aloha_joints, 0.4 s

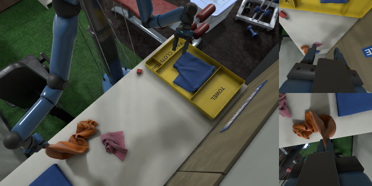R joints 69 42 58 2 -103 -65, 295 -748 238, 0 7 -100, -5 -100 -7, 11. L joints 15 4 128 43 -116 100, 455 176 348, 29 -56 -77, 95 9 29, 60. Torso joints 827. Base. Camera 781 -435 1206, -32 26 -91, 70 71 -4
[0.270, 0.075, 2.242, 0.757, -2.016, 1.745, 0.64, 1.199, 0.728, 1.010, 0.030, -1.801, -1.139, 0.11, 0.827, 0.000, 0.000, 0.000]

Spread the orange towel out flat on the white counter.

[0.268, 0.067, 2.231, 0.750, -2.002, 1.732, 0.64, 1.198, 0.728, 0.992, 0.030, -1.784, -1.140, 0.06, 0.842, 0.000, 0.000, 0.000]
